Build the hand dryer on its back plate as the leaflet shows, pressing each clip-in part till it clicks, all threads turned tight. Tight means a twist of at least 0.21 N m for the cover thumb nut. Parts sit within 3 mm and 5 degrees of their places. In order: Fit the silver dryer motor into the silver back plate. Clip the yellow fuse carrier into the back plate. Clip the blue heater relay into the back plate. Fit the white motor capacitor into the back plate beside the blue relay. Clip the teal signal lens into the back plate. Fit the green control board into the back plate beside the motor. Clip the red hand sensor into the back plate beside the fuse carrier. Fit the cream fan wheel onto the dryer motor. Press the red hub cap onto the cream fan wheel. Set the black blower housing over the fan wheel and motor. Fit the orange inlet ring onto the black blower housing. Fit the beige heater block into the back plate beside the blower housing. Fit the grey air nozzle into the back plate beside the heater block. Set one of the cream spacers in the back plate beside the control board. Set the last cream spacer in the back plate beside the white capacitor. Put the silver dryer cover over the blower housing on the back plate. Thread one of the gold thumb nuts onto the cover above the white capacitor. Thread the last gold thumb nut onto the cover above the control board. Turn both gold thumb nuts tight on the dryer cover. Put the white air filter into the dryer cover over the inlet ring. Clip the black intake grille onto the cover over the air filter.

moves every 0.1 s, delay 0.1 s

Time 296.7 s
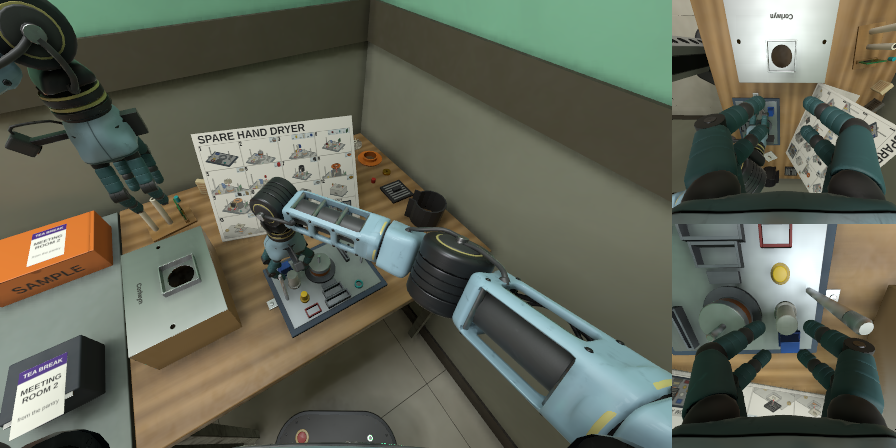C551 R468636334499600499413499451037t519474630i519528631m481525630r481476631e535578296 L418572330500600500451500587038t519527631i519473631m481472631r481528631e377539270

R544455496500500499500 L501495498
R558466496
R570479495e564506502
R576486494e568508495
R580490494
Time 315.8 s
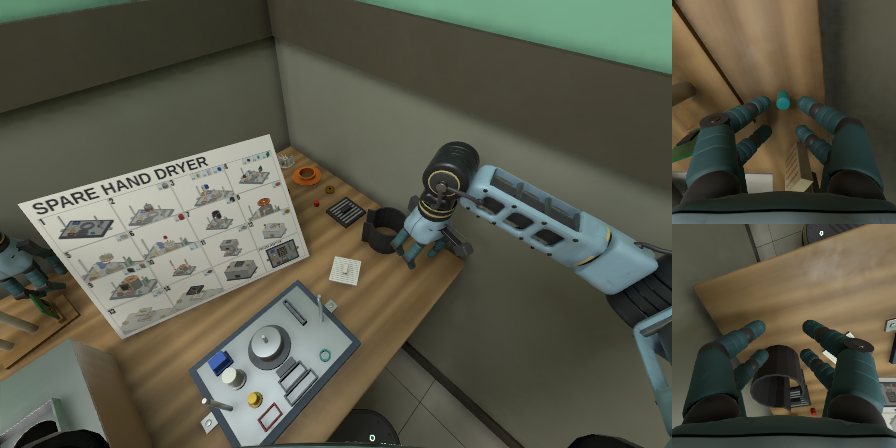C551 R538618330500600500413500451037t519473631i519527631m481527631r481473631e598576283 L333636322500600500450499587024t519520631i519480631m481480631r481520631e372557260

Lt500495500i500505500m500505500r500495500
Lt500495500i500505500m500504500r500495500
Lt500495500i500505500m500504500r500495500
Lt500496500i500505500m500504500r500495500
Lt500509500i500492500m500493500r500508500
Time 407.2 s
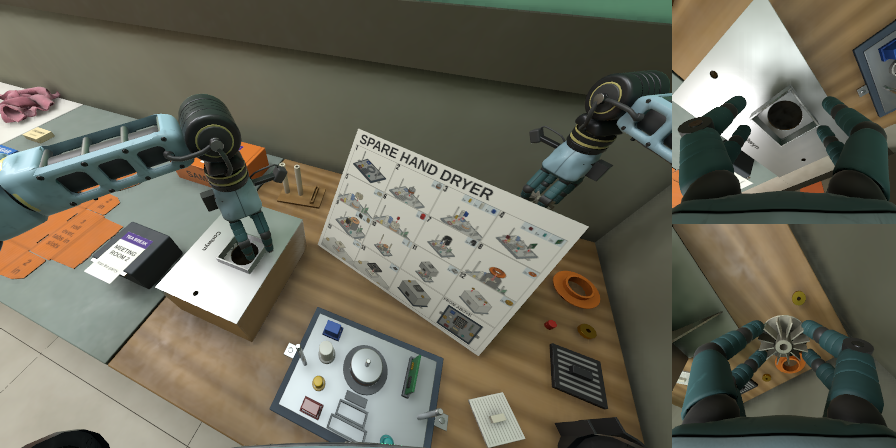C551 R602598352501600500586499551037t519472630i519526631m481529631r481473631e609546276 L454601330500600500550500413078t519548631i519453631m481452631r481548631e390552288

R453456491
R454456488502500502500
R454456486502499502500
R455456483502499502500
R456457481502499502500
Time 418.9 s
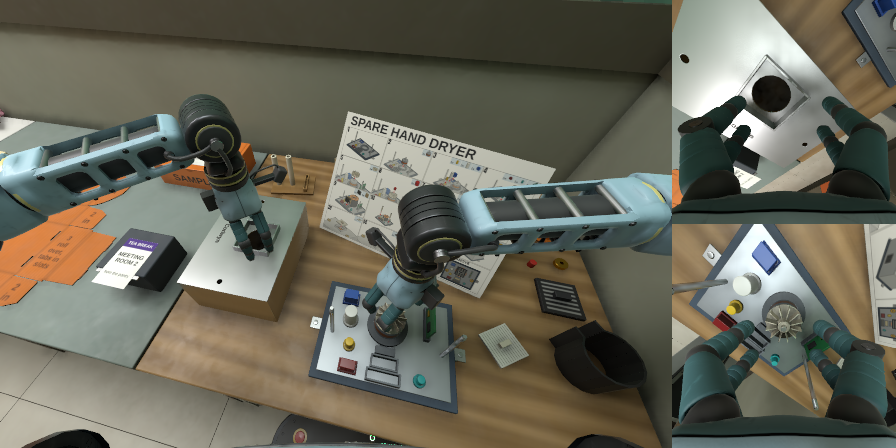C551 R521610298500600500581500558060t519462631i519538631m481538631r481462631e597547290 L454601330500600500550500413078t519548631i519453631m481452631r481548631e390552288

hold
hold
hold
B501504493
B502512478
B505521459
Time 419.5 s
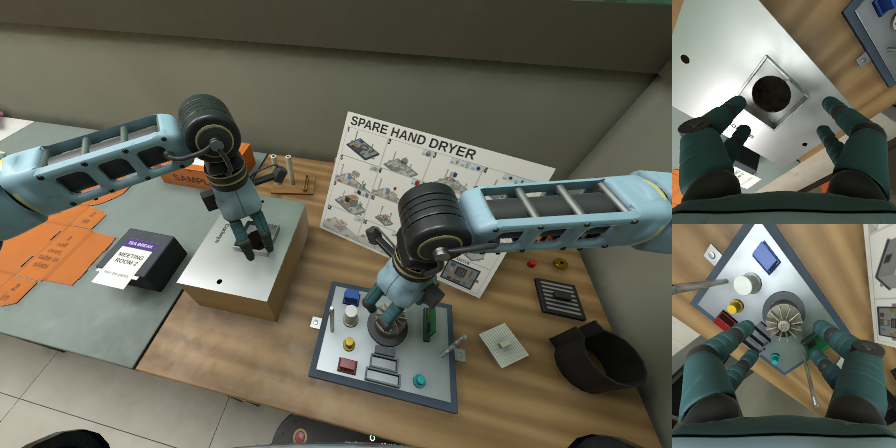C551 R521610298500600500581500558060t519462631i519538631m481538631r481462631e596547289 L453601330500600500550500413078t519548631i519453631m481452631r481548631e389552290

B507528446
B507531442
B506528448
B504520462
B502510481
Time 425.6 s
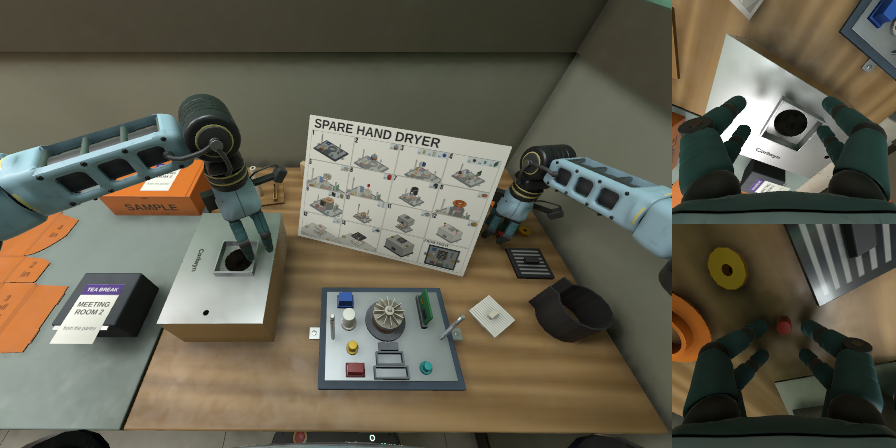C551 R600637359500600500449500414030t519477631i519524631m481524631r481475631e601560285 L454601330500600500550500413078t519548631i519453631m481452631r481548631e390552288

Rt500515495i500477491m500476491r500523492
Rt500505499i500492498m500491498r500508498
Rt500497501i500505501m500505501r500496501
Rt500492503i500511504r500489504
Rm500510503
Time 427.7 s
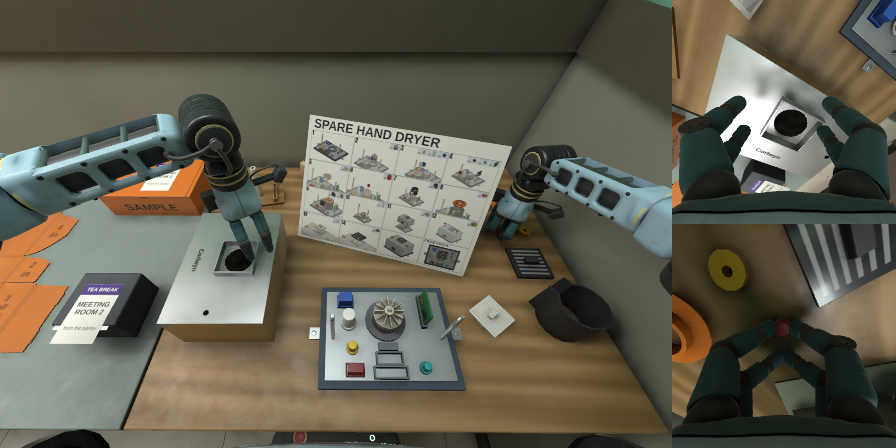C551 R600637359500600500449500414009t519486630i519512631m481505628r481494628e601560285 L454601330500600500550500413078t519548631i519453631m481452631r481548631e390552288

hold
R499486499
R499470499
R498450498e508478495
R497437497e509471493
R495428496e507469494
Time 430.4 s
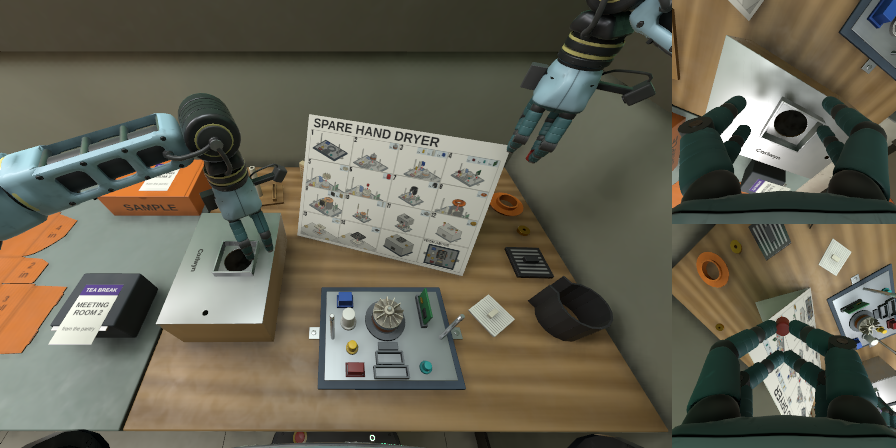C551 R576567348500600500449500414009t519486630i519512631m481505628r481494628e603534279 L453601330500600499550500413078t519548631i519453631m481452631r481548631e390551287

B484516448
B481519439
B480519437
B483517443
B487513456
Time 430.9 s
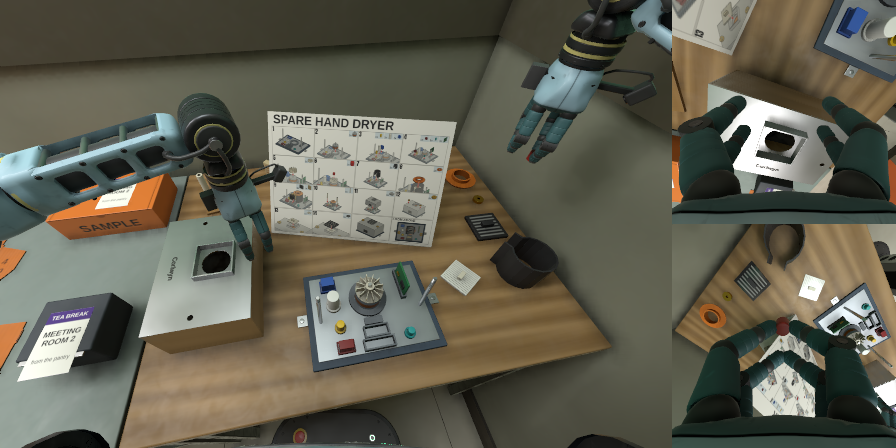C550 R576566349499600500449500414009t519486630i519512631m481505628r481494628e604534281 L454601330500600500550500413078t519548631i519453631m481452631r481548631e390552289

B492508475
hold
hold
hold
hold
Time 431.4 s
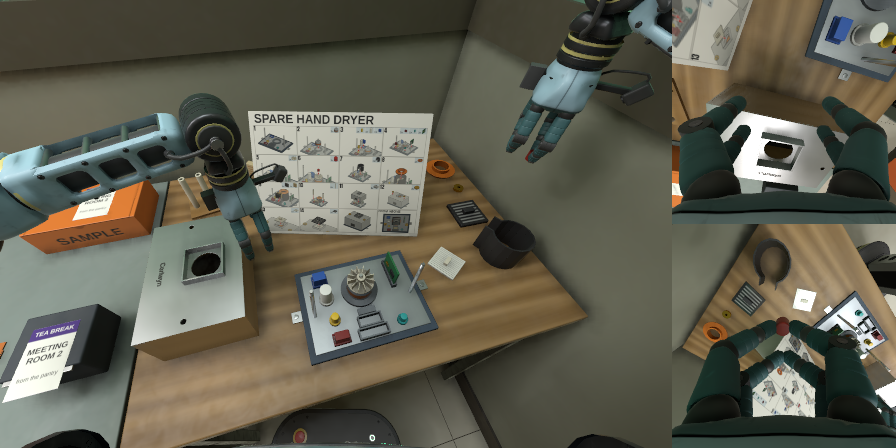C551 R576567349500600500449500414009t519486630i519512631m481505628r481494628e603534280 L454601330500600499550500413078t519548631i519453631m481452631r481548631e390552288

hold
hold
hold
hold
hold
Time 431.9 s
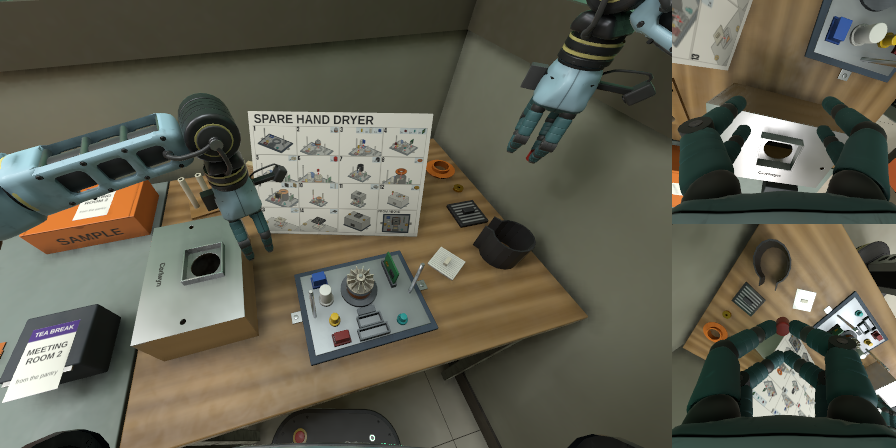C551 R576567349500600500449500414009t519486630i519512631m481505628r481494628e604534280 L454601330500600500550500413078t519548631i519453631m481452631r481548631e390551288

hold
hold
R487507493
R473516488
R455527481
R443534476
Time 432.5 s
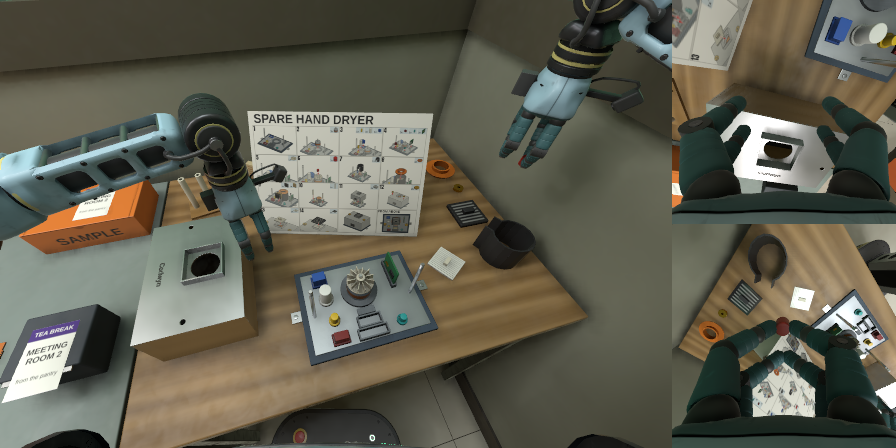C551 R569571346500600500449500414009t519486630i519512631m481505628r481494628e604535280 L454601330500600500550500413078t519548631i519453631m481452631r481548631e390551288

R436539472
R433541470
R432542470
R432542470500499501500e481507520
R432542470
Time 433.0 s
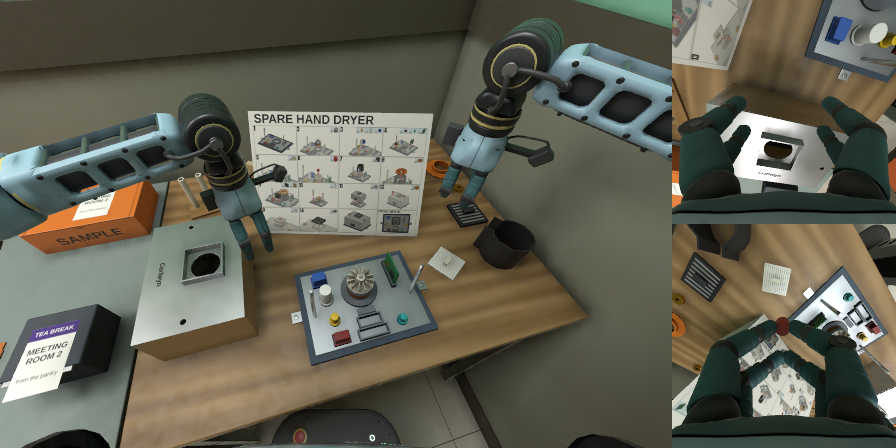C551 R544587336501600500449501414009t519486630i519512631m481505628r481494628e601539285 L454601330500600500550500413078t519548631i519453631m481452631r481548631e390551288

R432541470
R432542470
R432541470
R435541471
R440540473
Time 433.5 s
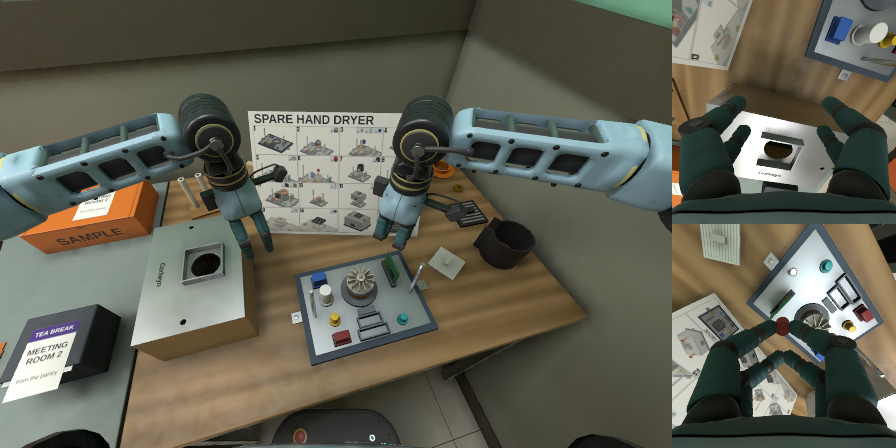C551 R517604324501600500449501414009t519486630i519512631m481505628r481494628e588543295 L454601330500600500550500413078t519548631i519453631m481452631r481548631e390552288

R452536479
R466530485
R481520491
hold
hold
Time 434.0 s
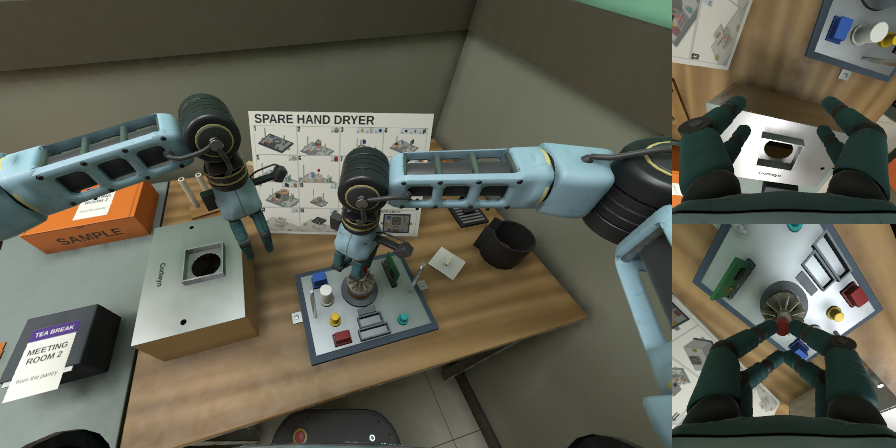C551 R504615319500600500449500414009t519486630i519512631m481505628r481494628e578548300 L454601330500600500550500413078t519548631i519453631m481452631r481548631e390552288

R500501498500500500500
hold
hold
R501500500
R501503501499500501500
R502505501498500501500
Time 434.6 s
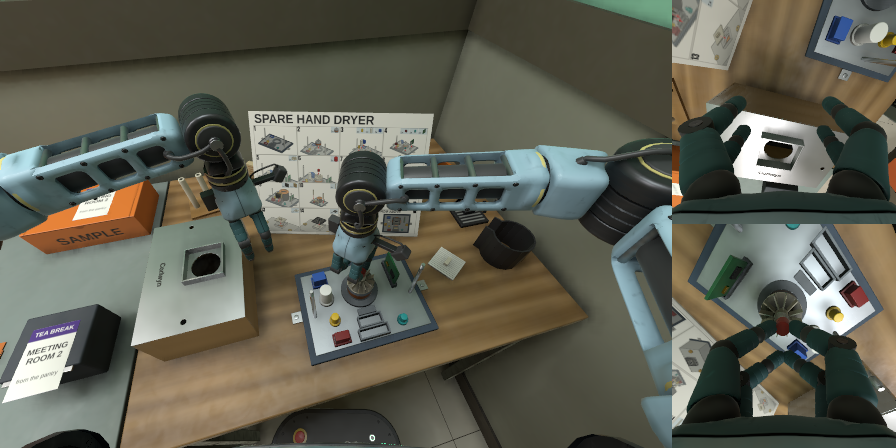C551 R504615319500600500449500414009t519486630i519512631m481505628r481494628e577548300 L454601330500600500550500413078t519548631i519453631m481452631r481548631e390552288

R501506501
R500505501
R500505500
R500505499
hold
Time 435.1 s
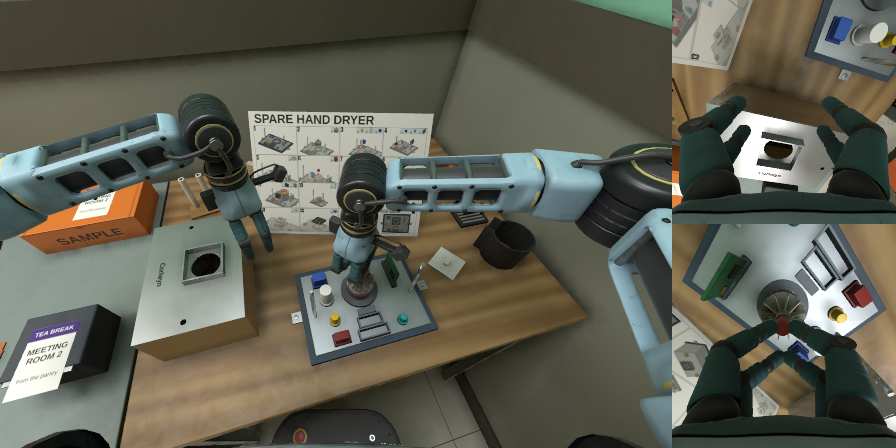C551 R504618319499600498449498414009t519486630i519512631m481505628r481494628e577550301 L454601330500600500550500413078t519548631i519453631m481452631r481548631e390552288

hold
R500501499
hold
hold
hold
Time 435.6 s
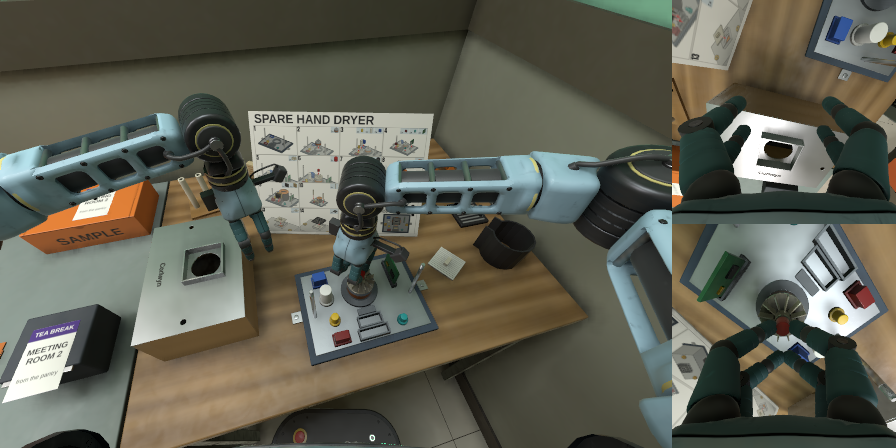C551 R504618319499600498449498414009t519486630i519512631m481505628r481494628e577550301 L454601330500600500550500413078t519548631i519453631m481452631r481548631e390552288

hold
hold
R501500499
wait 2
Rt499520490i500468480m500476485r500524485
Rt499532479i500454460m500462466r500538467
Rt500537472i500450447m500458454r500543455
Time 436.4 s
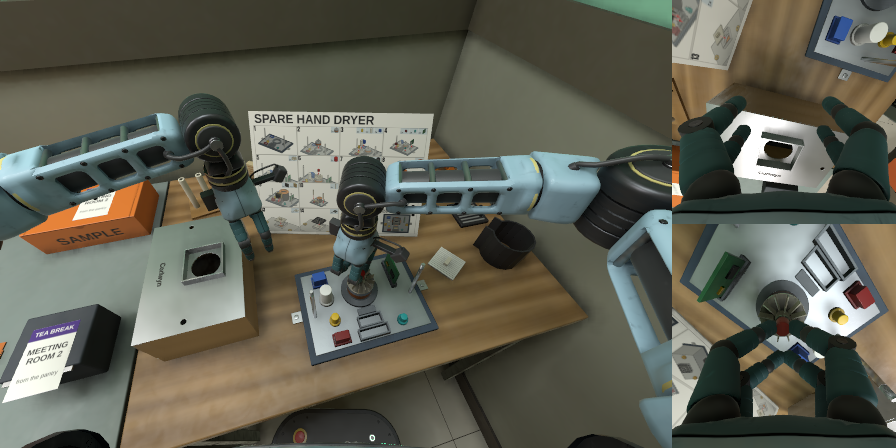C551 R504618319499600498449498414008t518487630i519511631m481504628r481495628e577550301 L454601330500600500550500413078t519548631i519453631m481452631r481548631e390552288

R501500500
Rt500534476i500451449m500459457r500541458
Rt499530481i500454457m500463465r500537466
Rt499525486i500458466m500468473r500532474
Rt500522489i500462472m500471478r500528479
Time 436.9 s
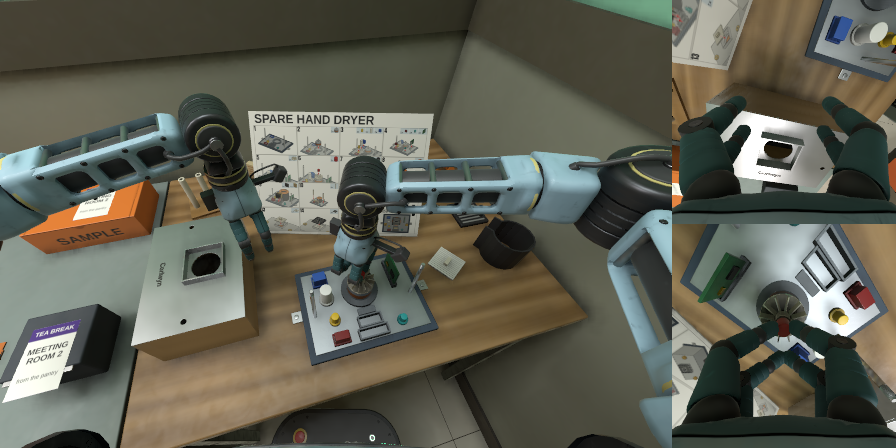C551 R504618320499600498449498414007t518488629i519512631m481505628r481495627e577550301 L454601330500600500550500413078t519548631i519453631m481452631r481548631e390552288

Rt500528484i500456462m500465469r500535470
R500504499t500531480i500453455m500462463r500538464
R500509499t500534476i500451449m500459457r500541458
R500512499t500536474i500450445m500458453r500542454
R500515499m500458454
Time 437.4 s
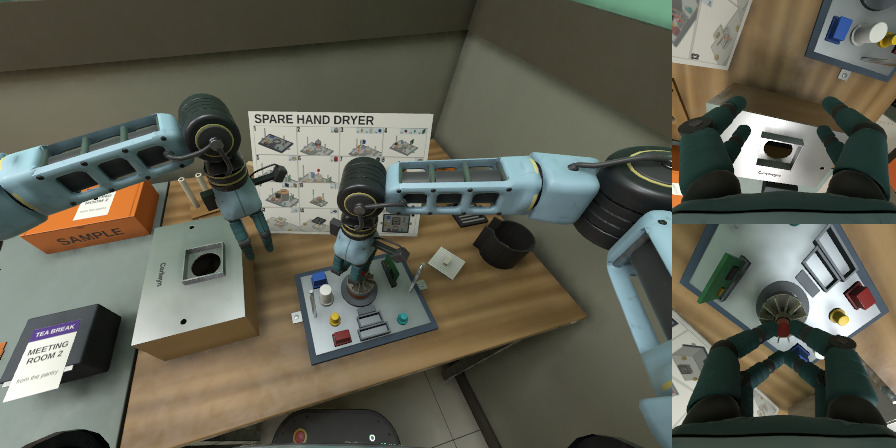C550 R504619320500600498449498414007t519488629i519511631m481504628r481496627e577551301 L454601330500600500550500413078t519548631i519453631m481452631r481548631e390552289

R500516500t500536474i500450447r500541455
R500516500
R500516500
R500515500
R500510500
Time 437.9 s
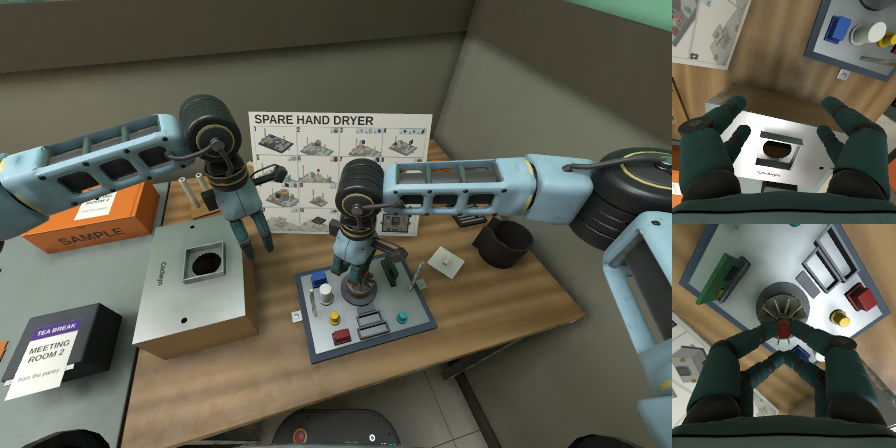C550 R504620321501600498449498414007t519489628i519512631m481504628r481496627e576551302 L454601331500600500550500413078t519548631i519453631m481452631r481548631e390552290

R500504500
R500501500
R500500499e503497500
R500500499
hold
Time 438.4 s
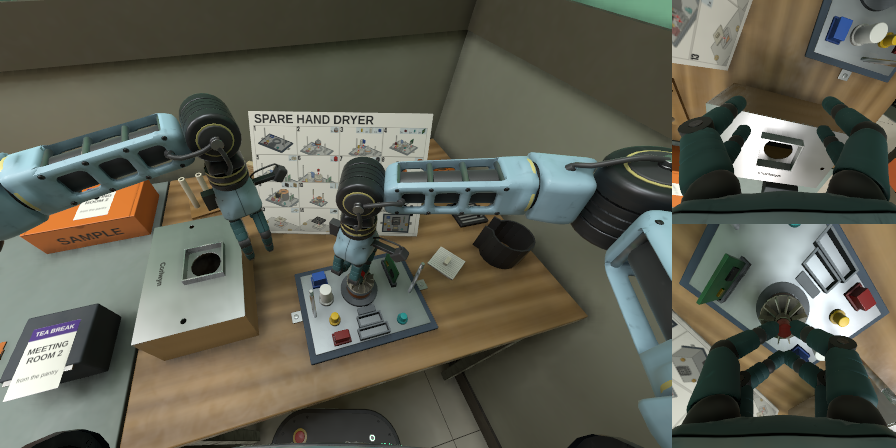C551 R504619320500600498449498414007t519489628i519512631m481504628r481496627e577550301 L454601331500600500550500413078t519548631i519453631m481452631r481548631e390552289

hold
hold
R500499500
R500498500
hold
hold
hold
R500500499500500500500
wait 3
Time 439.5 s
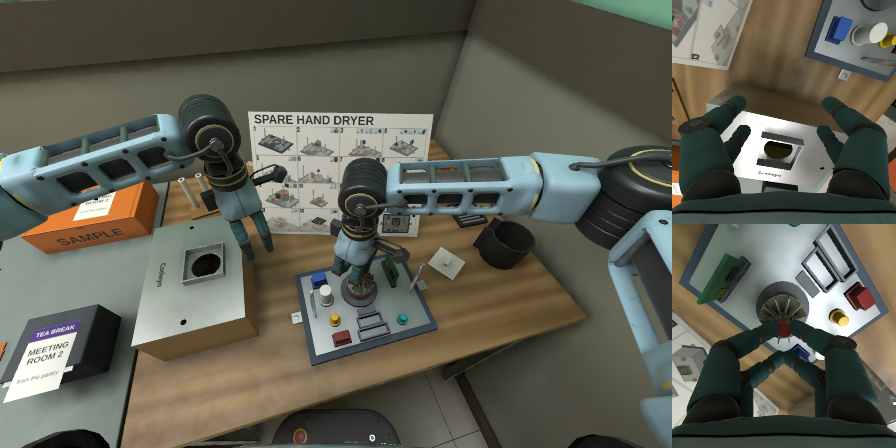C551 R504619319499600498449498414007t519489628i519512631m481504628r481496627e577550300 L454602330500600500550500413078t519548631i519453631m481452631r481548631e390552288

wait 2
Rm500459454r500540455
Ri500450446m500460454
Rt500526484i500458466m500468471r500532471
R500499499t500508497i500485494m500491494r500509494
R500498500t500499500i500501500m500505500r500495500
Rt500497500i500503500m500507500r500493500
Rt500495500i500506500m500510501r500490501
R500499499t500479501i500520499m500524503r500476503
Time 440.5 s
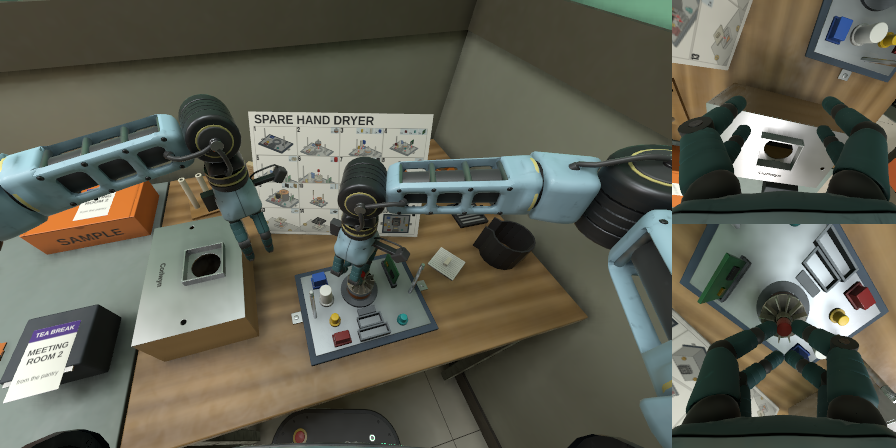C551 R504619319499600498449498414015t519485629i519516632m481511628r481489627e577550300 L454602330500600500550500413078t519548631i519453631m481452631r481548631e390552288

Rt500467501i500532498m500534503r500466503
Rt500461502i500537499m500541502r500459503
Rt500470501i500532500m500536501r500464501
Rt500484500i500520500
Rm500512499
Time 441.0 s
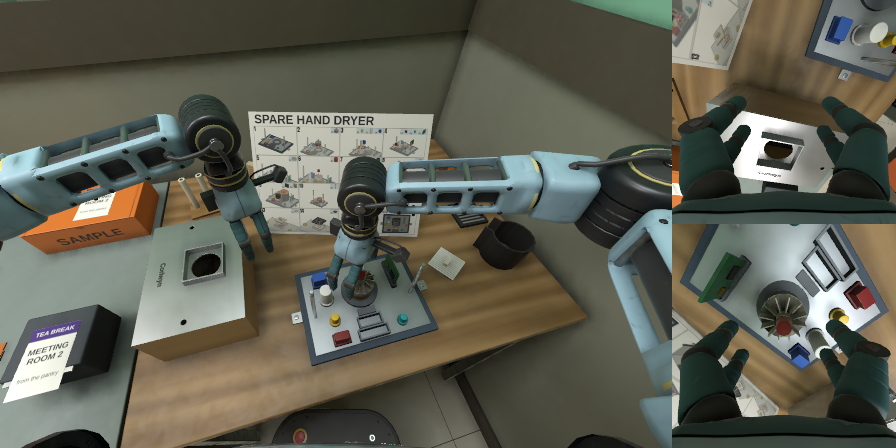C551 R504619319499600498449498414102t519440631i519558632m481558632r481442632e577550300 L454602330500600500550500413078t519548631i519453631m481452631r481548631e390552288

Rm500504499
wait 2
R500499499m500499500r500501500
hold
R501496499
R505486500502500500500
R513476502
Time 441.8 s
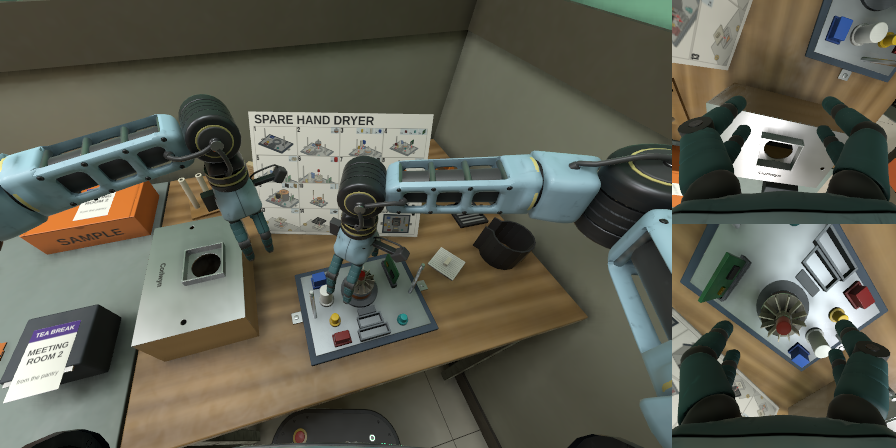C551 R504618319499600498449498414106t519439631i519562631m481561631r481439631e578549300 L454602330500600500550500413078t519548631i519453631m481452631r481548631e390552288

R527469505502499499500
R543468510
R556469513
R564470515500499500500
R569475517500498500500
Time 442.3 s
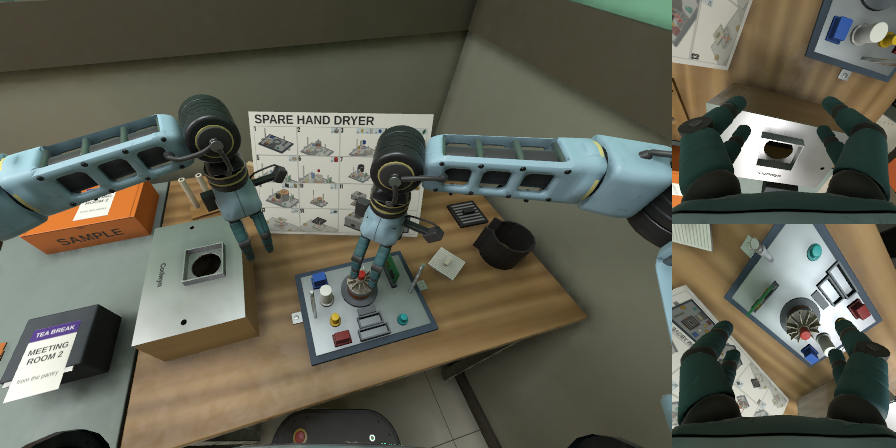C551 R520606324500600500450500413106t519439631i519562631m481561631r481439631e591544294 L454602330500600500550500413078t519548631i519453631m481452631r481548631e390552288

R572481517
R574489518
R575497518500499499500
R575506518500498499500e529504468
R575513518
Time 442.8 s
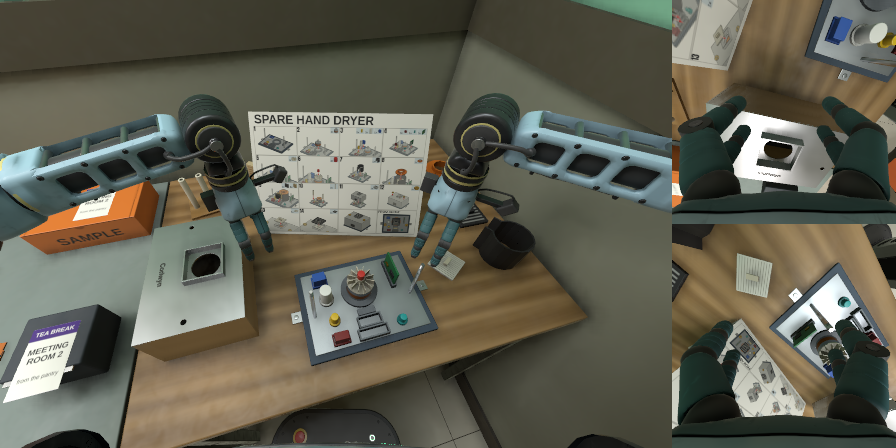C551 R549601331499600500452500412106t519439631i519562631m481561631r481439631e606545280 L454602330500600500550500413078t519548631i519453631m481452631r481548631e390552288

R574518518
R573521518500499499500
R573522518
R572522517501498499500
R569521516
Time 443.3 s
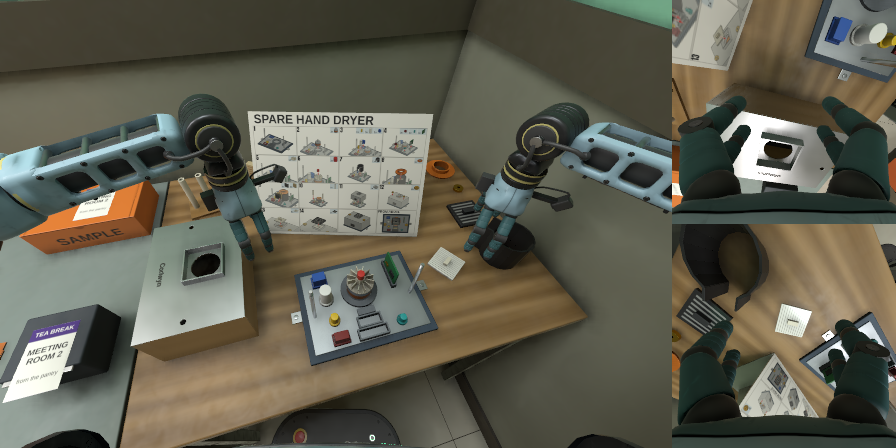C551 R577609339499600500454499411106t519439631i519562631m481561631r481439631e613548270 L454601330500600500550500413078t519548631i519453631m481452631r481548631e390552288

R563520514
R551516512
R538512509500499499500
R522507505
hold
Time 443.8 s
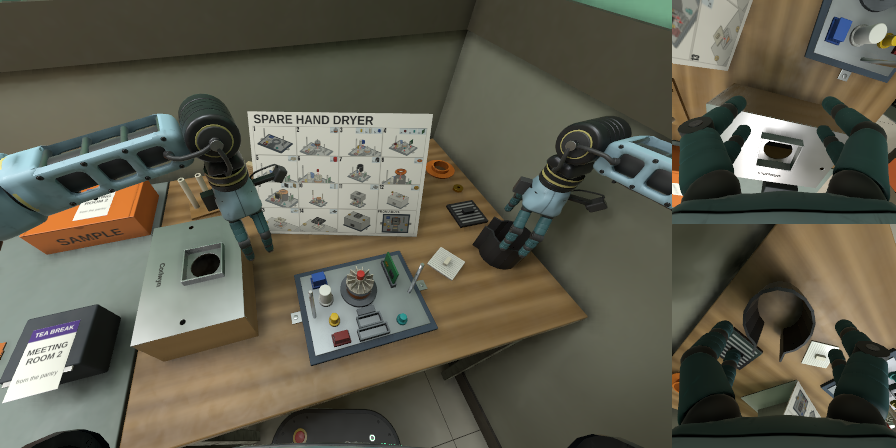C551 R597615343499600500455499411106t519439631i519562631m481561631r481439631e614550269 L453601330500600500550500413078t519548631i519453631m481452631r481548631e390552288

hold
hold
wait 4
R498499499
hold
hold
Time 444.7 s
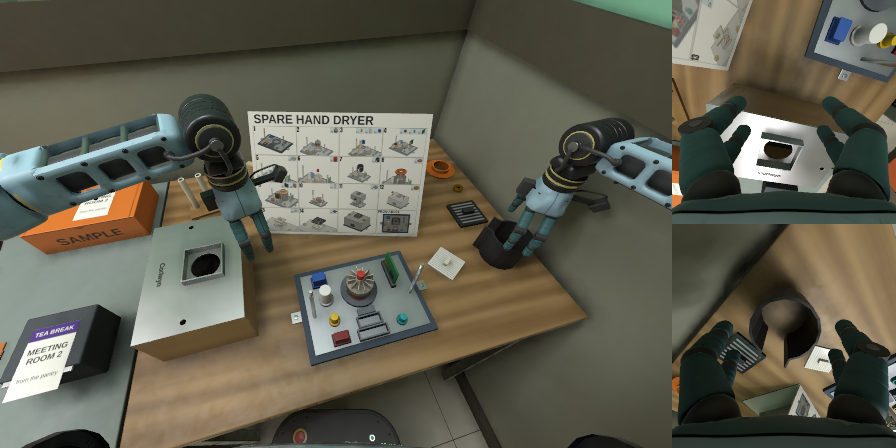C551 R598616344500600500455500410106t519439631i519562631m481561631r481439631e614551269 L454601330500600500550500413078t519548631i519453631m481452631r481548631e390552288

hold
R500500499
R500508499
R500516499
R500520498e498502505
R500519498
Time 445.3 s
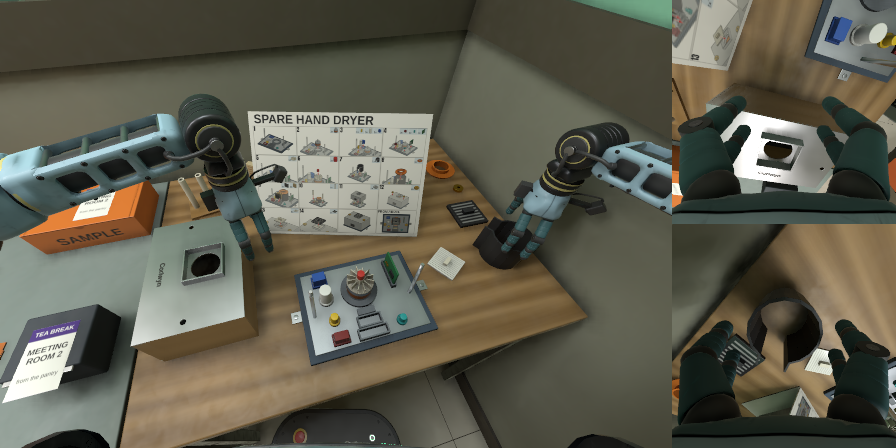C551 R598619344500600500455500410106t519439631i519562631m481561631r481439631e613551269 L454601330500600500550500413078t519548631i519453631m481452631r481548631e390552288

R500513498
hold
hold
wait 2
Rt500512500i500489500m500489500r500511500
hold
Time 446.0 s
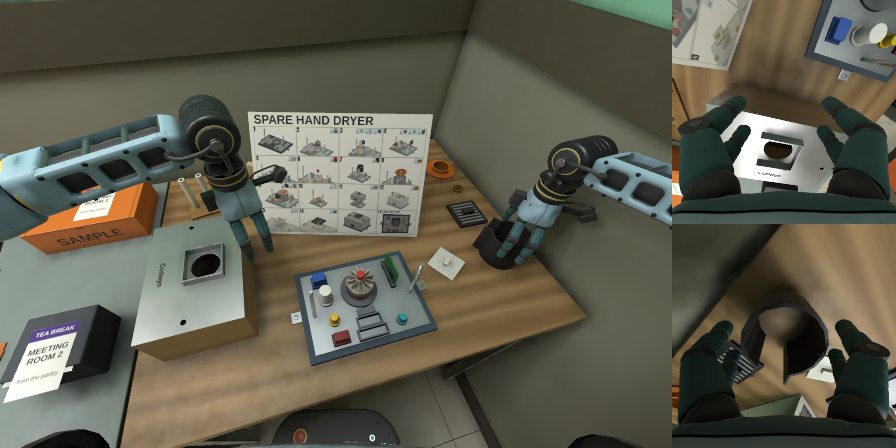C551 R598623343500600500455500410106t519439631i519561631m481561631r481439632e613552270 L454602330500600500550500413078t519548631i519453631m481452631r481548631e390552288

Rt500511500i500489500m500489500r500510500
Rt500504499i500490499m500491499r500509499
Rt500504500i500496500m500497500r500503500
Rt500501500i500500499m500499500r500500499
Rt500509501i500489501m500488501r500512501
Rt500517500i500475500m500475500r500525500
Rt500522498i500467497m500466497r500533497
Rt500521499i500467497r500531497
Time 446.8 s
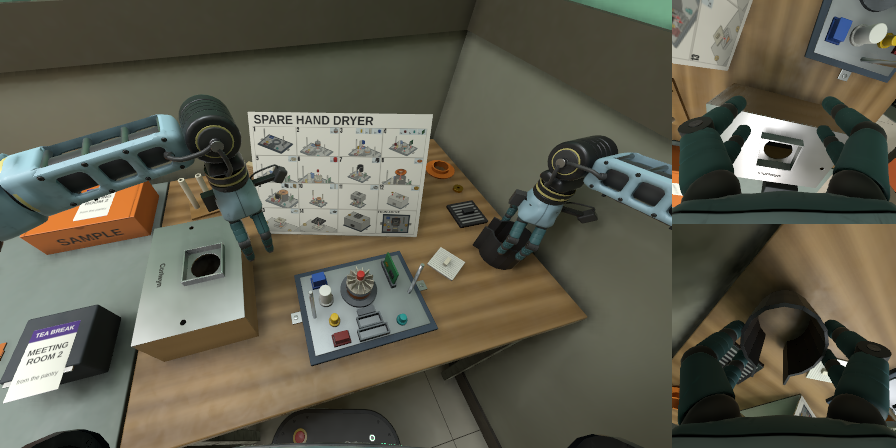C551 R598623343500600500455500410078t519453631i519548631m481549632r481453631e613552270 L454602330500600500550500413078t519548631i519453631m481452631r481548631e390552288

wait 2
R498485499500499500500
R494472497501495500500
R482460494501486500500
R469456490500475499500
R455454486500463499500
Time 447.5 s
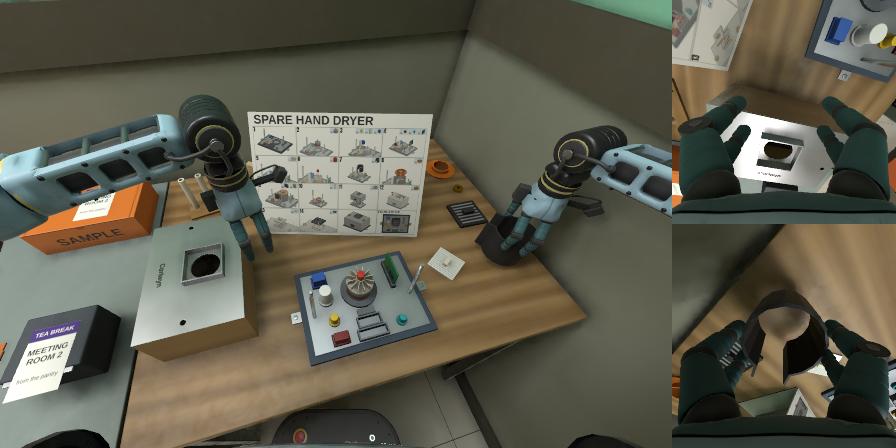C551 R595615343500600501463501407078t519454631i519548631m481549632r481453631e614549268 L453602330500600500550500413078t519548631i519453631m481452631r481548631e390552288

R445454483500454499500
R439454481500449500500
R437454480499447500500
R437455480499446500500e488482517
R436455480499446500500e485483521
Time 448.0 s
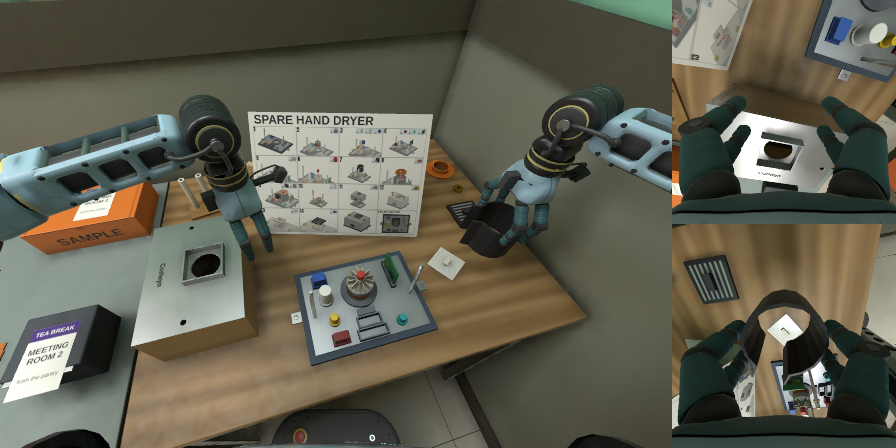C551 R574597336500600501525501403078t519454631i519548631m481549632r481453631e613545271 L454602330500600500550500413078t519548631i519453631m481452631r481548631e390552288

R436455480499446500500e482481523
R436458480499446500500e478482526
R436467480499446500500e475485528
R436477480499446500500e473487528
R436487480499446500500e470489529
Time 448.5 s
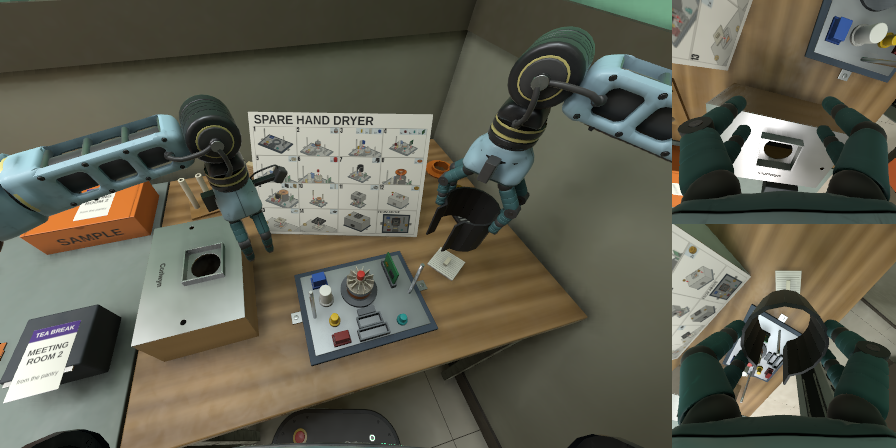C551 R549582329501600500583499445078t519454631i519548631m481549632r481453631e605538280 L454602330500600500550500413078t519548631i519453631m481452631r481548631e390552288

R436495480499446501500
R438501480500448501500
R441508481500450501500
R446522483500454501500
R451538484499458501500
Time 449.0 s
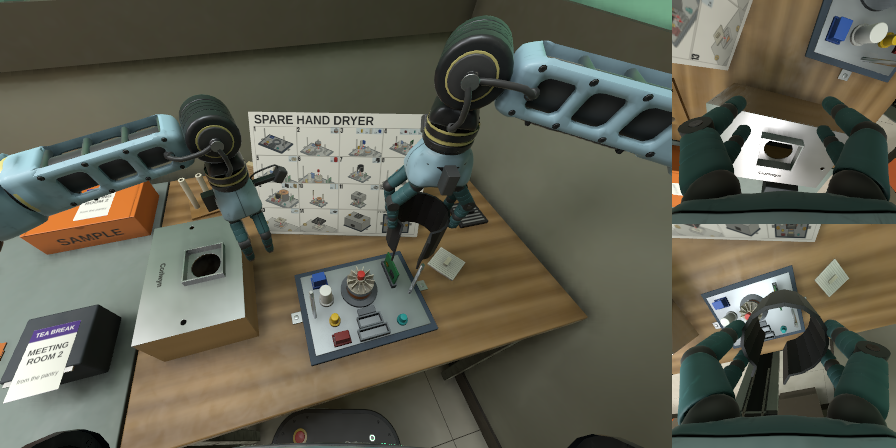C551 R525581322501600501599499513078t519454631i519548631m481549632r481453631e592536291 L454602330500600500550500413078t519548631i519453631m481452631r481548631e390552288

R457554486499463501500
R463563487500469501500
R473567490500477501500
R482566493500485501500e487528509
R491556496500492501500e492522505
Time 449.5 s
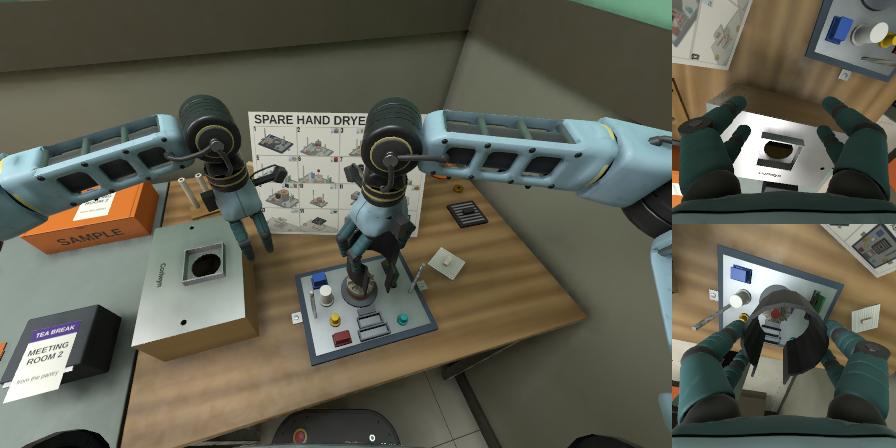C551 R510602318501600500583499555078t519454631i519548631m481549632r481453631e583546298 L454602330500600500550500413078t519548631i519453631m481452631r481548631e390552288

R496544497
R499527498
hold
hold
hold
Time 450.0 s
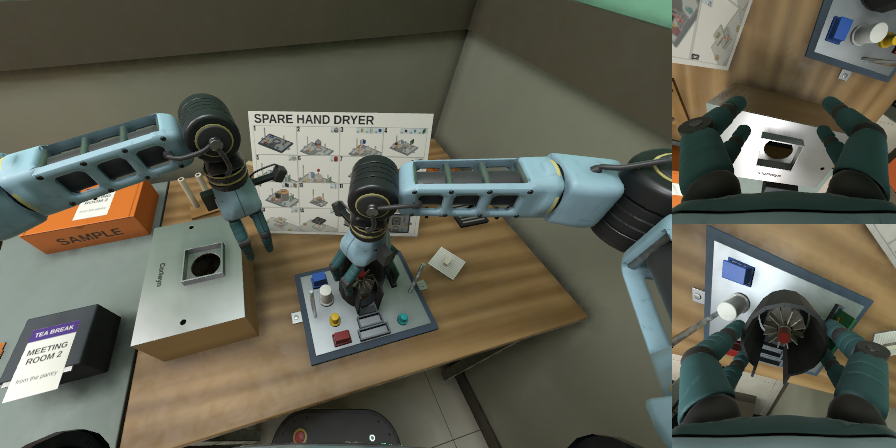C551 R508616317500600500581500559078t519454631i519548631m481549632r481453631e581550299 L454601330500600500550500413078t519548631i519453631m481452631r481548631e390551288

hold
hold
hold
R501499499
R502499499
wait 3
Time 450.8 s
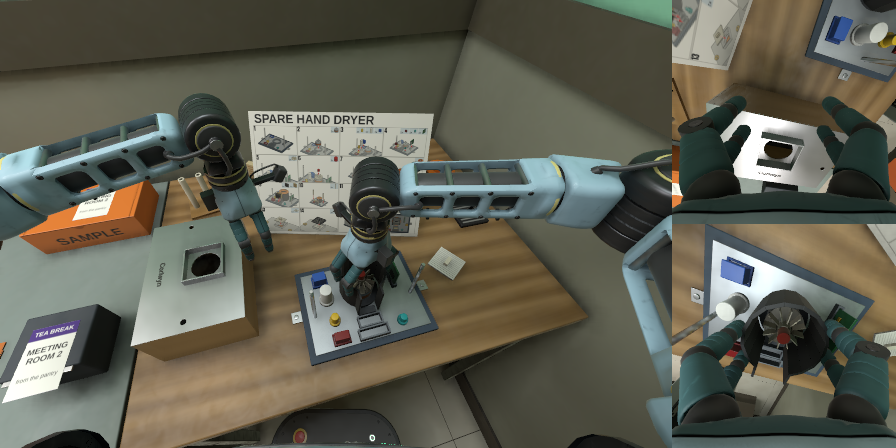C551 R508616317500600500581500559078t519454631i519548631m481549632r481453631e582550299 L454601330500600500550500413078t519548631i519453631m481452631r481548631e390552288

hold
R500500499500499500500
R499502499500499499500
R499503499
R499504499
R500504499i501467497m501468497r501530497
R500505499i501467497m501468497r501530497
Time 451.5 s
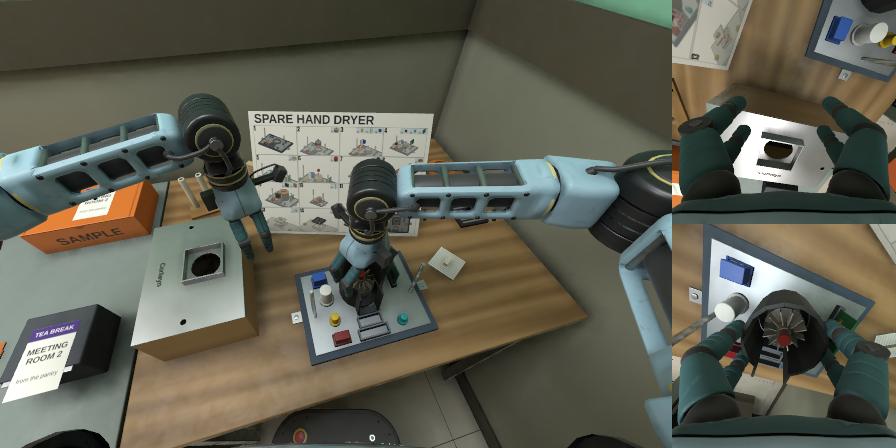C551 R508617317501600500580499560078t519454631i519548631m481549632r481453631e581551299 L454601330500600500550500413078t519548631i519453631m481452631r481548631e390552288

R501506499i501467497m501468497r501530497
R501506499t499520499i501467497m501468497r501530497
Ri501467497m501468497r501530497
R500502499i501467497m501468497r501530497
Ri501467497m501468497r501530497
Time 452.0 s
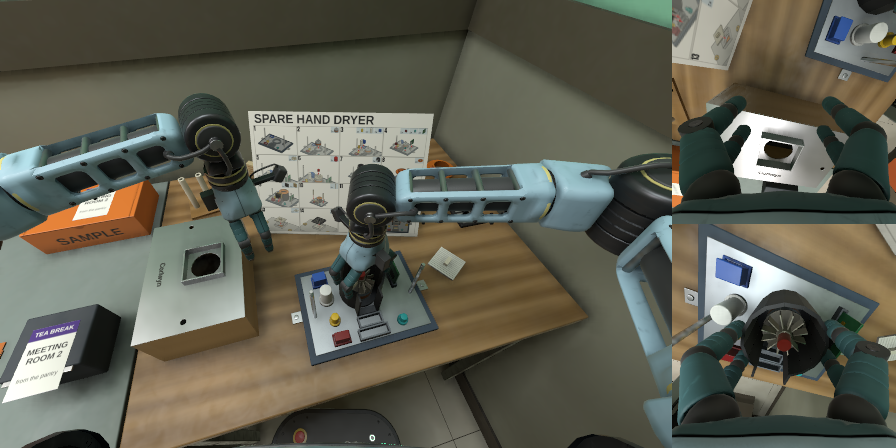C551 R508619317501600500580499560078t519454631i519548631m481549632r481453631e581552299 L454601330500600500550500413078t519548631i519453631m481452631r481548631e390552288

Ri501467497m501468497r501530497
Ri501467497m501468497r501530497
Rt499517499i501472498m501472498r501526498 L500499499
Rt500507500i501488500m501488500r501511500 L491492499
Rt500499500i500501500m500501500r500499500 L480482499
Rt500497500i500503500m500503500r500497500 L467471499
Rt500496500i500504500m500505500r500496500 L457463499
R500499499t500491500i500508500m500508500r500492500 L458464499
